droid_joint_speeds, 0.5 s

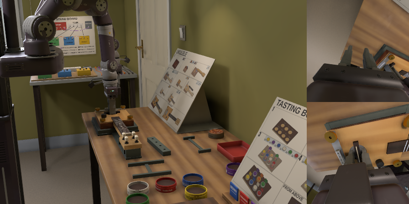R joints -26 44 43 88 -1 4 27, 355 -44 66, 0 0 -100, 0 -100 0, 26. L joints -2 30 47 87 0 16 -163, 412 178 137, 0 0 -100, 26 -96 0, 34. Torso joints 849. Base. Camera 86 -1830 549, 25 94 -24, 96 -26 -3

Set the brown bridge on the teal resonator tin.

[0.04, -0.43, 0.00, 0.35, 0.02, 0.08, 0.04, 0.73, 0.00, 0.00, 0.00, 0.00, 0.00, 0.00, 0.00, 0.63, 0.000, 0.000, 0.000, 0.000]
